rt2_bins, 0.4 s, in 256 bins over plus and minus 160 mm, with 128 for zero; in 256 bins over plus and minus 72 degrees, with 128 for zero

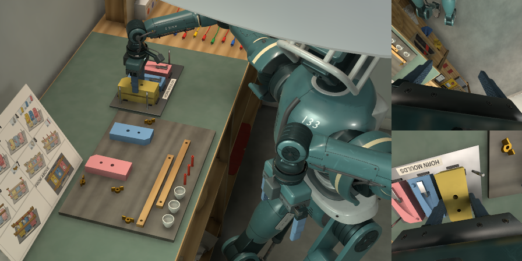R 317 -624 68, 0 1 -100, 63 78 0, 56. L 323 263 345, 0 0 -100, 0 100 0, 110. Base. Camera 879 947 1336, -34 -67 -66, -91 42 4

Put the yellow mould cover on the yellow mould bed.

0 128 128 123 128 128 128 149 128 128 128 128 128 128 0 128 128 128
